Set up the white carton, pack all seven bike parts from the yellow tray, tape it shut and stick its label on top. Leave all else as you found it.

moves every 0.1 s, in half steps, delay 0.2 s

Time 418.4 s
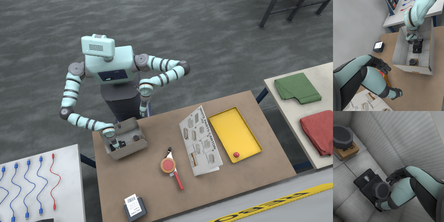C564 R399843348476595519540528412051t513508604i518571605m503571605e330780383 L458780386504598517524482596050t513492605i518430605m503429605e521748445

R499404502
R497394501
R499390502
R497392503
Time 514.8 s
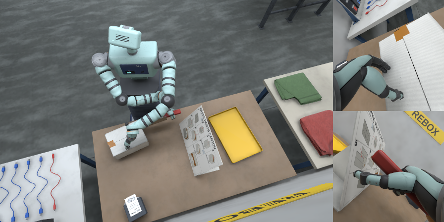C564 R503838392530583454529446421008t578510581i517531559m505530556e409799414 L429834350514596525561472574059t512497605i518424605m504425605e495773398

R467450486
R485448494 Li501496500m500494502
R496448500e498480489 Lm500493502
R503450503e508476490 Li501496499m500493501
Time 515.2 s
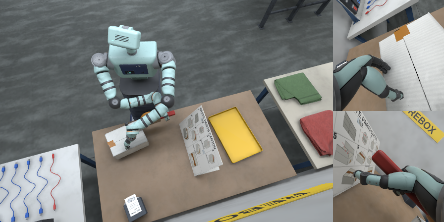C564 R494830388530584454530446421008t578510581i517531559m505530556e402797409 L429834349514596525561471574058t512497605i518425605m504426605e495773398

R529468513502500501500e534468500
R552486526503500497500e559460509 Lm500493501
R554490526506500489500e554464509
R541488522509500482500e535472504 Lm500492502
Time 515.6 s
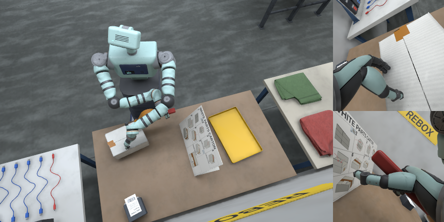C564 R497822389530584455529446421008t578510581i517531559m505530555e405792408 L429835349514596525561471574059t512497605i518425605m503426605e495773398

R532486516513500477500e523474502
R530484516513500475500e517490506 Lm500492502
R530484517514500473500e512506509 Li500499501
R528488517513498475500e509510510
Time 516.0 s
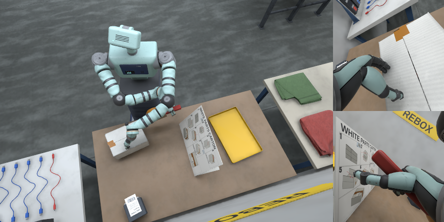C564 R509820395544581461520449416008t578510581i517531559m505530556e414786411 L429835349514596525561471574060t512497605i518423605m503425605e495773398

R515492510507498486500e506504507
hold
Lm500491501
R496494499 Li500501500
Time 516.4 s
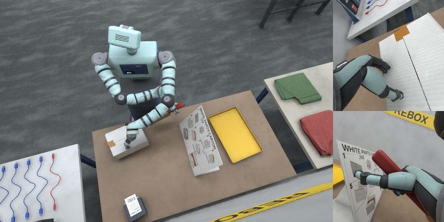C564 R515818398557575468512453412008t578510581i517531559m505530555e415788412 L429834350514596525561471574060t512497605i518423606m503425605e495773398

Rt496493503i501503496m500505499
R497496501500500506500t486489510i501502495m500506500
R497496501i501502495m499506501
Ri500501494m499505498 Lm500490501
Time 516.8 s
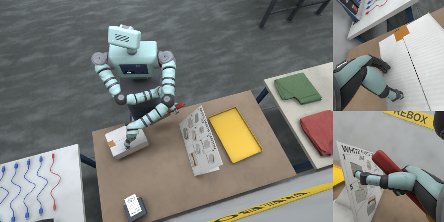C564 R515818398557575468513453413012t576507583i517532558m505531557e415788412 L429834350514596525561472574060t512497605i518423605m503425605e495773398

Rt494498504i500501493m498502495 Li499501500
Rt497499502i499500492m499501494
Rt499500501i499500491 Li499502500
Lm500489501
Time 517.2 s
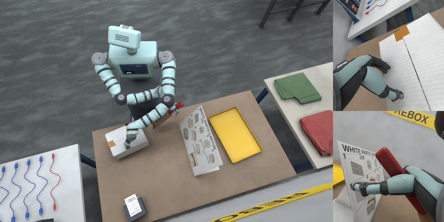C564 R515818398556576468513453412022t564499591i517532558m504533560e415788412 L429834350514596525561472574060t512497605i518423605m503425605e495773398

hold
R498496499499500504500
hold
hold
Li501500500
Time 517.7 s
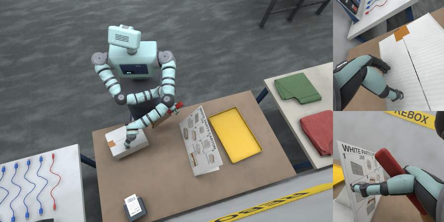C564 R515818398556576468513453413022t564498591i516532557m504532559e416788412 L429834350514596525561471574059t512497605i517425605m503425605e495773398

R496496500 Lm501488501
Rt510507493i501503497m501502493
Rt510506493i502504498m502501491
Rt509506493m502501490
Rt508505493m501501490
Rt508505492i500502495m499501490
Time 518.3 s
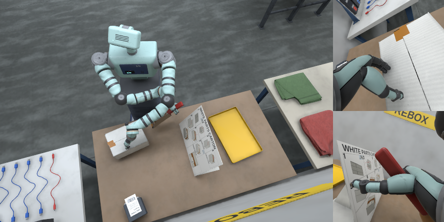C564 R515818398556576468513453413017t573503585i518533558m506531558e415788412 L429834350514596525561471574059t512497605i518425605m504425605e495773398

Rt508506491i499502494m497501491 Lm500487501
Rt506506492i498501493m496502492
hold
hold
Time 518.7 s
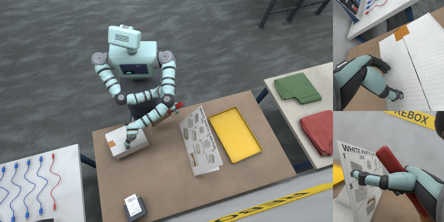C564 R515818398556576468513453413011t583508575i517533556m505529555e415788412 L429834350514596525561471574059t512497605i518425605m504425605e495773398

hold
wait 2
R494496500
Lm500486501
R494496498
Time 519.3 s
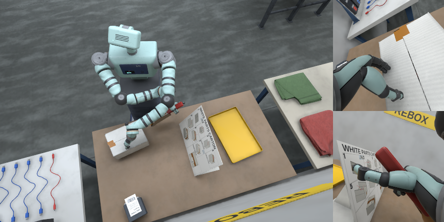C564 R515818398556576468513453413008t585510571i516532555m503529555e415788412 L429834350514596525561471574059t512497605i518425605m504425605e495773398

hold
hold
hold
hold
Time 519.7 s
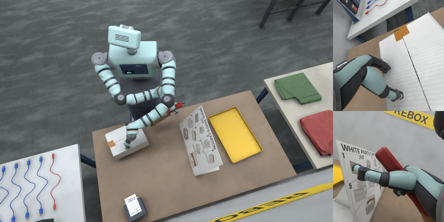C564 R514818397556576468513453413008t585510571i516532555m503529555e415788412 L429834350514596525561471574059t512497605i518425605m503425605e495773398

R497496501
hold
Lm500485501
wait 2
Rt488500513i502504498m502506500
Rt487500514i502504499m503507502
Ri502505499m502508503
Ri501503497
Ri500502494m499502495
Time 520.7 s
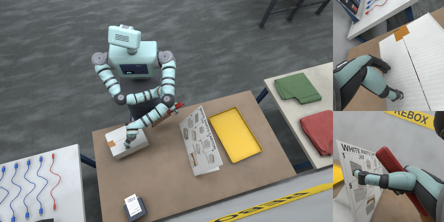C564 R514818397556576468513453413013t575508582i518534558m506533560e415788412 L429834350514596525561471574059t512497605i518425605m503425605e495773398

Rt500502500i499500492 Lm500485500
Rt501502500
hold
hold
